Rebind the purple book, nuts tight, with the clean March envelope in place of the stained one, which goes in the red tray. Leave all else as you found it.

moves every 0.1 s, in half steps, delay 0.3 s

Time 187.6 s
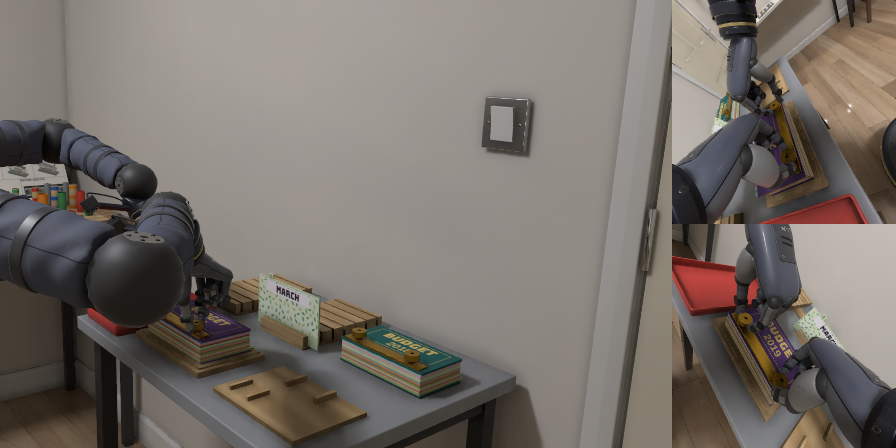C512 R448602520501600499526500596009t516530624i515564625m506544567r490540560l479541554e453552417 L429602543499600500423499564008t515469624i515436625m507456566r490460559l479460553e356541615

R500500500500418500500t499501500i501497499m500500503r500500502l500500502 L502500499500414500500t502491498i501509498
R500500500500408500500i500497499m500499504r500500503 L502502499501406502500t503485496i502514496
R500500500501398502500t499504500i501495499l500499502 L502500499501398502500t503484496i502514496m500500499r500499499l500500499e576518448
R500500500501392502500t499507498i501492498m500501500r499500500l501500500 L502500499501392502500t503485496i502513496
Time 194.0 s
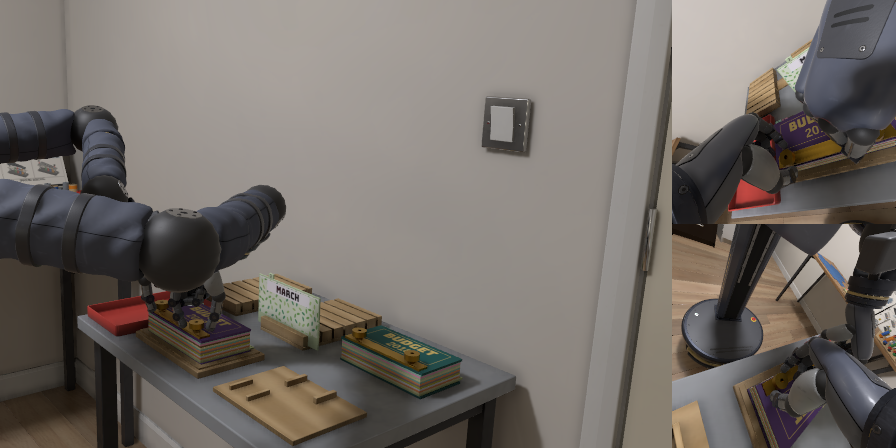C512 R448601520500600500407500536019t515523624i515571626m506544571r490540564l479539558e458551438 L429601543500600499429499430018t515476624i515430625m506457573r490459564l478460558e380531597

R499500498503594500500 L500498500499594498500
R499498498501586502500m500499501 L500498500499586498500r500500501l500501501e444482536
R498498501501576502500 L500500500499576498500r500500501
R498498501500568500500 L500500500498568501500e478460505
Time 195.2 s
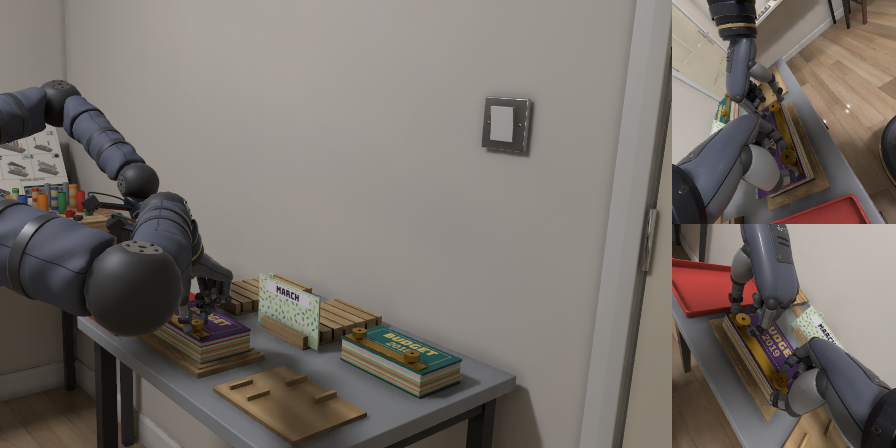C512 R449601519500600500541500591019t515523624i515571626m507543574r490540566l479539560e453555417 L429601542499600500433499574018t515476624i515430625m506457574r490460566l478461559e361521611

R500500500500590500500t500505500i500494500 L500500500499592498500t500496500i500504500
R500500500500590500500t500505500 L502500499499590498500t500496500
R499500498498564501500t501511498i501488497r500500499l500500499 L499502498500562500500t500496500i500504500
Rt503526491i505474490m500500497r500500497l501500497 L499500498500526500500t500497499i500503499
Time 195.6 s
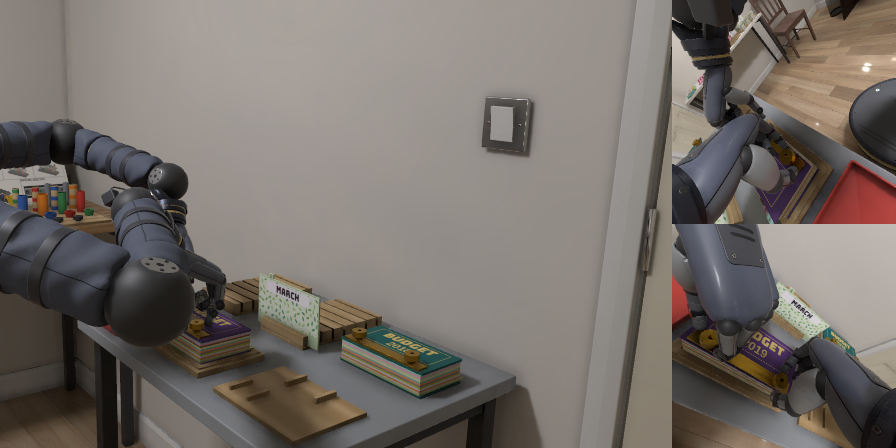C512 R448601520500600500582500557016t515525624i515569626m507543574r490540566l479539560e454562427 L429601543499600500482500598017t515476624i515430625m506457574r490460566l478461559e363541612

R499500498497490500500t502522493i504478492 L498500501502490499500t502479493i503520493m500500498r500500498l501500498
R497500500499460498500t502520493i501480493m500500497r500500497l501501497 L500498500503462500500t505461482i507537481m500500497r500500497e473484520
R498500501500432500500t505521493i499480492m500500497r500500497l501500497 L500498500501432502500t508448466i511548466m500500497l501500497
R499500498500412500500t505518494i501483494m500500497r500500497l500500498 L498498501500412500500i511548465m500500497r500500497e450462536
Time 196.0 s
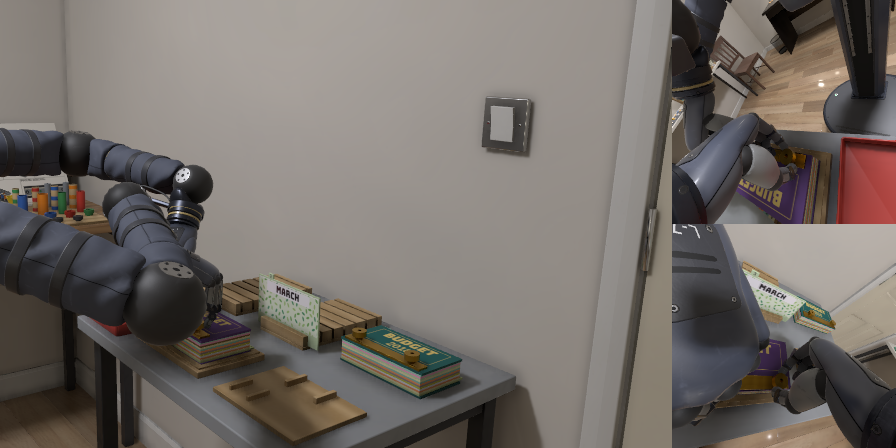C512 R449601519500600500597500524008t514530624i520563625m507543572r490540564l479539558e455566440 L429601542500600500517500599011t515472624i516434625m506457574r490460566l478461559e370546606

R499500498500414500500t503513496i502487496m500500497r500500497l500500498 L499498498499416498500t508452469i510546468m500500497r500500497l501500497e459444526
R499500498501428502500t502508498i500491497m500500497r500500497l500500498 L500496497499430498500t509458475i509545473m500500497r500500497e476416509
R500500500501438502500t502505499i500493498m500500497l500501498 L502496496500438500500t511461478i508542477m500500497r500500497l500500498e497396490
R497500500501440502500t502504499i500495499m500500497r500501498e496470467 L502498499502440499500t512465482i506539481m500500497r500500497l500500498
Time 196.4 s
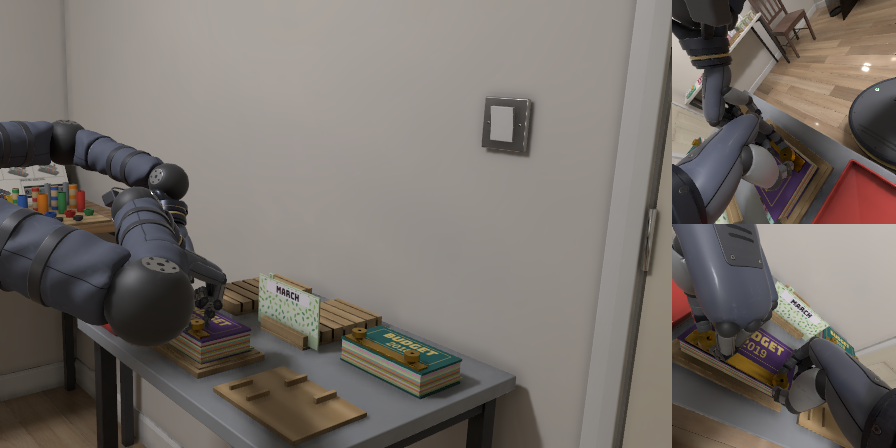C512 R449601520501600499573500569008t515531624i516564625m507543568r490540561l479539555e454562427 L429602543499600501466499594005t512466622i516435623m506457570r490460562l479461556e363541612

R497500500501444502500t501503499i500496499m500501499r499502499e501456476 L502498499500444500500t512469485i505534485m500500497l500500498
R499500498500448500500i500497499m500501501r499502501l500500501e503452485 L500498500500448500500t510472488i504530488m500500497r500499498l500499498e504464486
R502500499500450500500m500500503r500501502l500500502e504460492 L499498498500448500500t509478492i503524491m500499498
R503498500500448500500t500506499i501493499r500500502 L500500500500446500500t507485495i501517495m500499498r500499498l500499499
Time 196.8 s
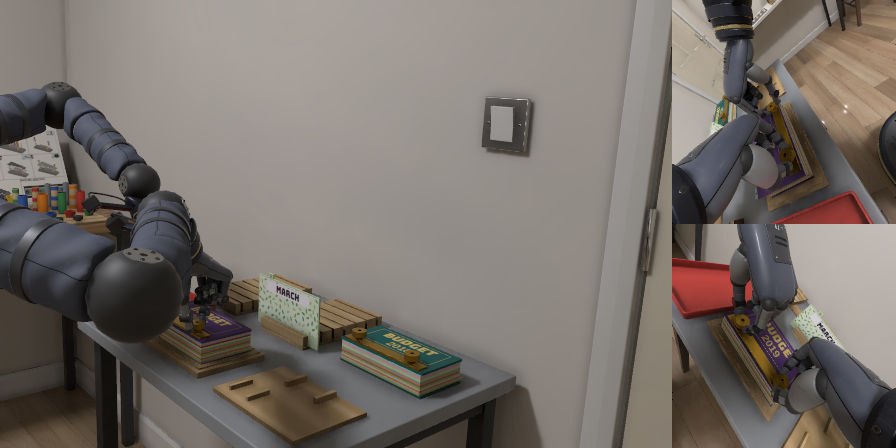C512 R448601520500600500529500596010t516529624i515564625m507544565r490541558l479540552e453554417 L429602543499600500425500566006t512467623i517436624m506457565r490460559l479461553e361519610

R503498500500438500500t499512497i502487497m500500501 L500500500501438502500t507491498i500511497r499499499l500499499
R500500500500426500500t499519494i503480493m500501499r500500499l500500499 L500500500501426502500t505494499i500507499m500499499r499499499
R502500499500418500500t498515495i502484494m500501498r500501497l500501498 L500500500500416500500t503496499i500505499r499498499l500499499e537522482
R503500500500408500500t498510497i502489497m500500497 L500500500500406500500t501497499m500500501r500499500l500499500
